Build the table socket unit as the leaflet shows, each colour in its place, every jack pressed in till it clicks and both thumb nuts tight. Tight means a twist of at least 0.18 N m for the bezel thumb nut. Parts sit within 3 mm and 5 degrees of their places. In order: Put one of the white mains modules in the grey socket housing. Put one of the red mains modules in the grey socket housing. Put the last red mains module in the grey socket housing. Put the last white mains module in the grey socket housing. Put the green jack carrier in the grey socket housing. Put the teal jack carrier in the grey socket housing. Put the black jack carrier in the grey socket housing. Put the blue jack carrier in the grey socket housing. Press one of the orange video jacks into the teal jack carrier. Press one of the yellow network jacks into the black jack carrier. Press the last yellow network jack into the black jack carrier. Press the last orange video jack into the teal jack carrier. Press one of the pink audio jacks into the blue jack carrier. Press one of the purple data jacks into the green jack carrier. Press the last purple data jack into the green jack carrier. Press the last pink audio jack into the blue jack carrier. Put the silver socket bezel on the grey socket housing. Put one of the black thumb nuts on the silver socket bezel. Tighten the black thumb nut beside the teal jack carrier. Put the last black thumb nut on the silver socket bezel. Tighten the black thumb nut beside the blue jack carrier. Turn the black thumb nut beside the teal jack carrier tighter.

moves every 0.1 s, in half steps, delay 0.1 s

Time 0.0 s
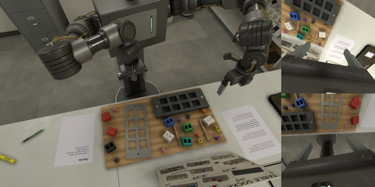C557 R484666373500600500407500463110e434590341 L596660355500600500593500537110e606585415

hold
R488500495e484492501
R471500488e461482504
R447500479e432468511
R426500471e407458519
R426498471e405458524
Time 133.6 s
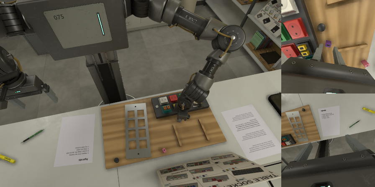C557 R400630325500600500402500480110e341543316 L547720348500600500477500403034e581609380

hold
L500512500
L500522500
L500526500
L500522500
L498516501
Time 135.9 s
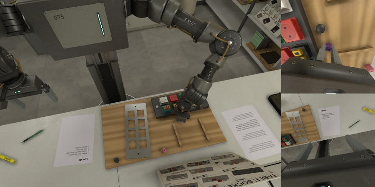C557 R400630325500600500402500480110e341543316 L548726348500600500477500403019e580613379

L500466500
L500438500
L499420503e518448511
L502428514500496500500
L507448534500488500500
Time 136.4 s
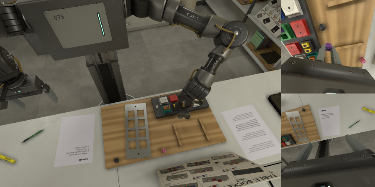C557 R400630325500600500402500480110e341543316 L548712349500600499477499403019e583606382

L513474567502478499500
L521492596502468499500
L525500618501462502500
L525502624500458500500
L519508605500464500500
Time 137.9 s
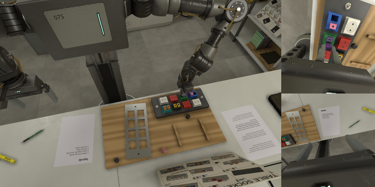C557 R400629325500600500402500480110e341543316 L555712386500600500520500402019e592601416

L498512501
L501514502
L500518500e498506488
L500522500e497508484
L500522500
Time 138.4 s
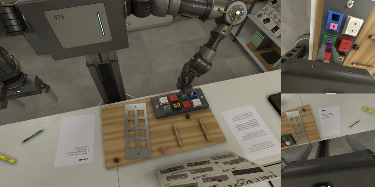C557 R400629325500600500402500480110e341543316 L555716385500600500520500402019e591603414

L500522500
L500516500
L500512500
hold
L500508500
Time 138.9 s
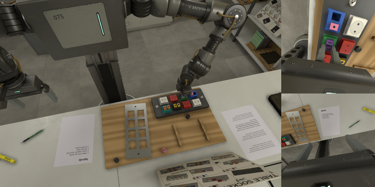C557 R399629325500600500402500480110e341543316 L555720385501600500520500402019e591605411

L500498500
L500488500
L500486500
hold
hold
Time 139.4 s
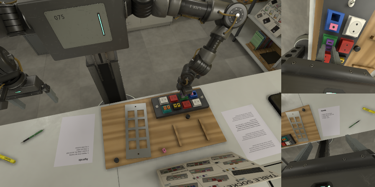C557 R400629325500600500402500480110e341543316 L555718385500600500520500402019e591604412

hold
hold
L500506500
L500510500501500502515
L498508501500500500509
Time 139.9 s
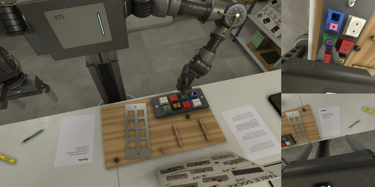C557 R400629325500600500402500480110e341543316 L555719385500600500520500402020e591605412

L500502500
hold
L500498500
L500486500
L499474498500498500506
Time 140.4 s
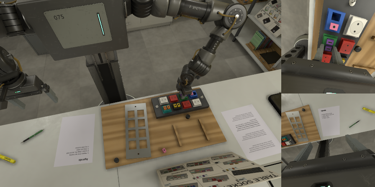C557 R400630325500600500402500480110e341543316 L555719385500600500520500402028e591605412

L493460483
L485456465500496500500
L472470433500492500500
L462488407502490499500e482512399
L453498387502488499500e470516375
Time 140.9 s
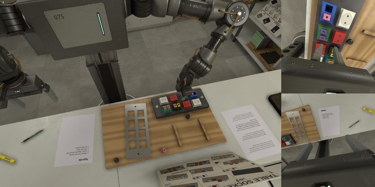C557 R400629325500600500402500480110e341543316 L550710373500600500525500403034e590603402

L451500381500486500500e460512374
L450500377500486500500
L450498377500486500500
L449498380500486500500
L449500382500486500500
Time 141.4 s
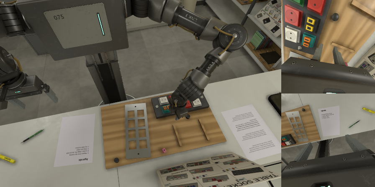C557 R400629325500600500402500480110e341543316 L538710344500600500536500407034e580606376

L451500379500486500500
L451500381500486500500e426502413
L454500389498486501500
L458504396497488499500
L469522422499490498500
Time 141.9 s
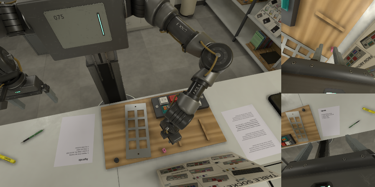C557 R400630324500600500402500480110e341543316 L524711310500600500549501413034e557609349

L480540450
L491544478498498501500
L498536494
L503518501
hold
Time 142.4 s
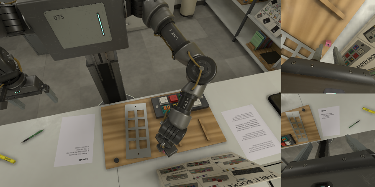C557 R400629325500600500402500480110e341543316 L521720304500600500551500414034e549615345

hold
hold
L500512500
L500522500500498500500
L501526502
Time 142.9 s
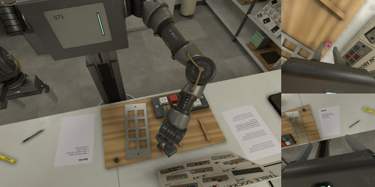C557 R400630325500600500402500480110e341543316 L521722304500600500552500414034e548617345

L500522500
L498516501
L498510501
hold
hold
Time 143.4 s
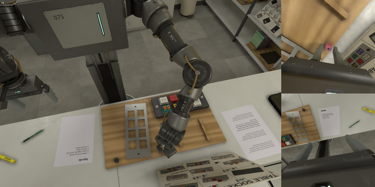C557 R400630325500600500402500480110e341543316 L521726304500600500552500415034e547619345

L502500499500500500478
hold
hold
hold
hold
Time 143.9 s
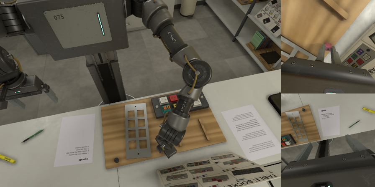C557 R400630325500600500402500480110e341543316 L521726304500600500552500415019e547619345

hold
hold
L500500500500500500490
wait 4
L500486500
L500468500
L500442500e520458498
L501424502e524446496
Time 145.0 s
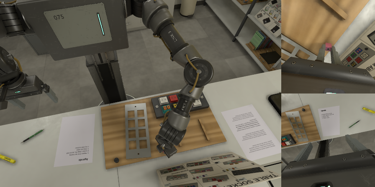C557 R400630324500600500402500480110e341543316 L521723303500600500552500415019e548618346

L506420511500502500500
L515432527502504499500
L534460552502506499500
L549482575500508500500
L562496596500510500500
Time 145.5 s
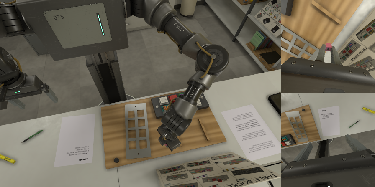C557 R399630324500600500402500480110e341543316 L526706311500600500549500413019e562605353

L568500606501512502500
L569500610503512501500e576486593
L567500611502512499500e569484596
L567500609500512500500e563486604
L568500608500512500500e556486610
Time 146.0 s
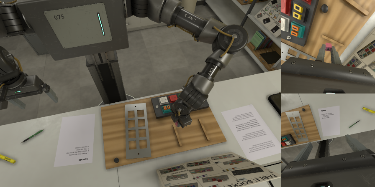C557 R400629325500600500402500480110e341543316 L542705336500600500541500409019e578603372

L568500606500512500500
L569500610500512500500
L569500610502512499500
L568500608500512500500
L566500607500512500500
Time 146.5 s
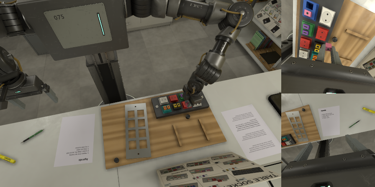C557 R400630325500600500402500480110e341543316 L560705365500600500530500405019e591599403

L562504600500512500500
L552516582500510500500
L540530561500506500500
L522532535500504500500
L509528514
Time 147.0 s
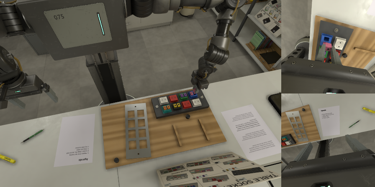C557 R400629325500600500402500480110e341543316 L576710389500600500521500402019e592595429

L503516501
hold
hold
hold
L500502500
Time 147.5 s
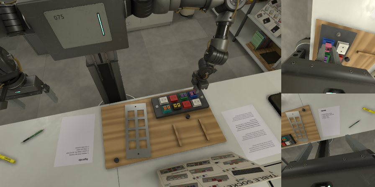C557 R400630325500600500402500480110e341543316 L576713390500600500520500402019e592596428

L499506498
L499512498
L500516500
L498520501
L498522501
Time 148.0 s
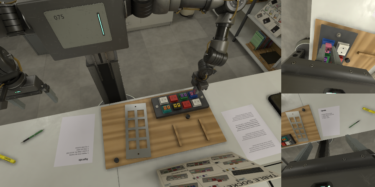C557 R400630325500600500402500480110e341543316 L576715390500600500520500402019e592597426

L500522500
L500520500
L500516500
L500512500
hold
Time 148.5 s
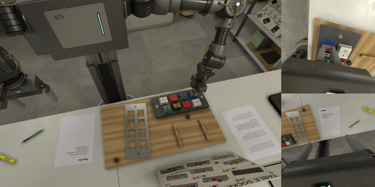C557 R399629325500600500402500480110e341543316 L576720390500600499520499402019e592599423

hold
L501500502
L501490502
L501488502
hold
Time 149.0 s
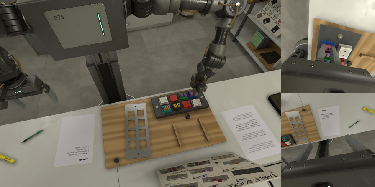C557 R400630325500600500402500480110e341543316 L576719390500600500520500402019e592599424

L498496501
hold
hold
hold
L500506500
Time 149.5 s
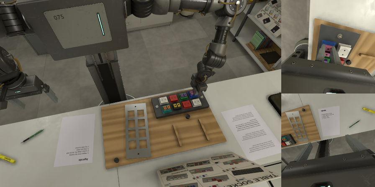C557 R400629325500600500402500480110e341543316 L576718390500600500520500402019e592599424

L500512500502500499514
L500510500502500499509
L500502500500500500500
hold
L501498502
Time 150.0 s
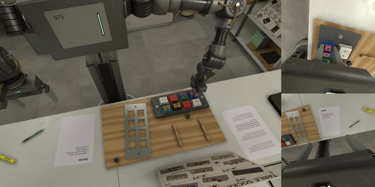C557 R400630325500600500402500480110e341543316 L576720390500600500520500402028e592600423

L501488502
L497474499500500500504
L487460494500506500500
L470454485500516500500
L443466472500530500500
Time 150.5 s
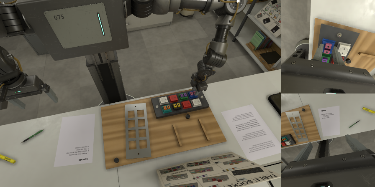C557 R400629325500600500402500480110e341543316 L574714389500600500517500401032e592597426

L419484457500544500500
L399496446502554499500
L391500443502556499500
L386500440500558500500e478534373
L387500442500560500500
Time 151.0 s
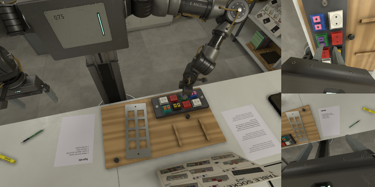C557 R400629325500600500402500480110e341543316 L554710378500600500479500402032e591603409

L387500442500560500500
L385500443501560502500
L389500443500558500500e425528365
L386500440500560500500e410522363
L389500441500560500500e401516376
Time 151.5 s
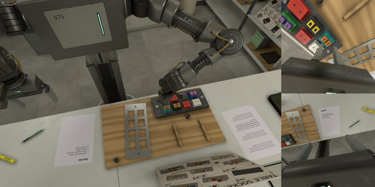C557 R400630325500600500402500480110e341543316 L521710361500600500427500432032e572612366

L387498442500560500500
L387498444500558500500
L392502446500556500500
L409510454500548500500
L430524464500538500500
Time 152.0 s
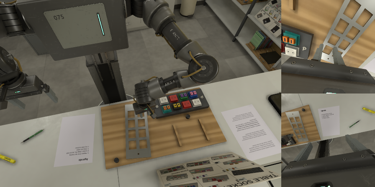C557 R400630325500600500402500480110e341543316 L494711348500600500403500474032e549615345

L458546480500522500500
L482562491
L497556499499502503500
L500538500e499520509
L500520500
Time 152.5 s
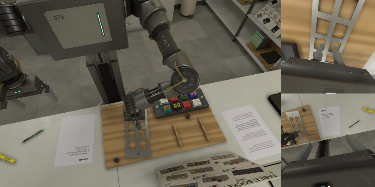C557 R400630325500600500402500480110e341543316 L484722342500600500400500493032e537624342

hold
hold
hold
L502510499
L502520499
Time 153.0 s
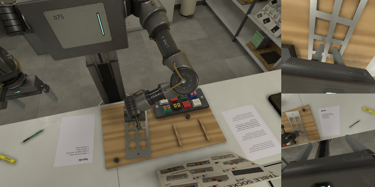C557 R399630325500600500402500480110e341543316 L483725342500600500400500493032e537625343

L501524502
L500522500
L498516501
L500510500
L500504500
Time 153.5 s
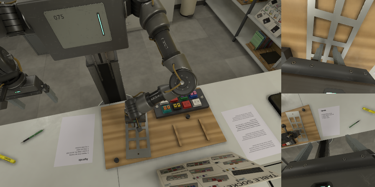C557 R400630325500600500402500480110e341543316 L484730342500600500400500493032e536628344

hold
hold
L500500500500500500478
hold
hold
hold
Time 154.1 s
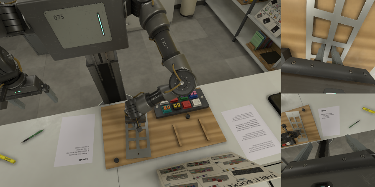C557 R400630325500600500402500480110e341543316 L484731342500600500400500493017e536629344

hold
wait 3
L498486501
L498468501
L499440498
L503418501
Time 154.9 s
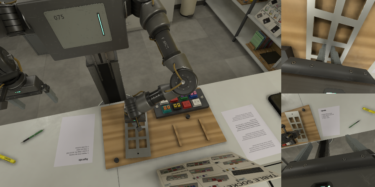C557 R400630324500600500402500480110e341543316 L484726342500600500400500493017e537627343

L510416505499506498500
L520430510499512498500
L543454522500524500500
L565478532500538500500e564472528
L585492542500546500500e580478546
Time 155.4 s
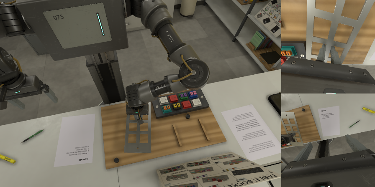C557 R399630324500600500402500480110e341543316 L490710345500600500400500506017e543615342

L597496547500552500500e589480562
L602498549500554500500e597484578
L600498550500554500500e591482586
L596498549500552500500
L598496550500552500500
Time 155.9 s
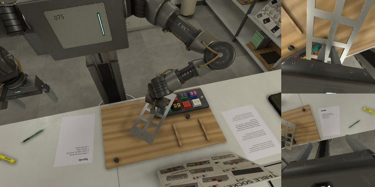C557 R400629325500600500402500480110e341543316 L518710359500600500418500557017e571609364

L598498550500552500500
L598498548499552498500
L598498548499554498500
L596498549500554500500
L588508545500548500500
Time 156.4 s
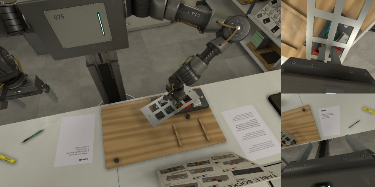C557 R400630325500600500402500480110e341543316 L544710372500600500456500590017e588603395

L578518540500542500500
L555522526500530500500
L532518515500518500500
L512510505
hold
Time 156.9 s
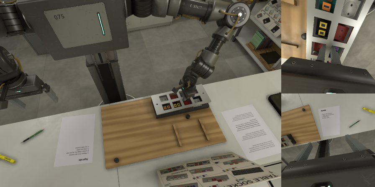C557 R400629325500600500402500480110e341543316 L557715378500600500478500598017e591602407

L498496501
L498496501498502501500
hold
L500498500500502500500
L500496500
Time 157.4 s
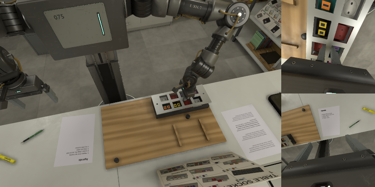C557 R400629325500600500402500480110e341543316 L557715378500600500479500598017e591602407

hold
hold
L498502501501500504500
L498508501502502506500
L500510500
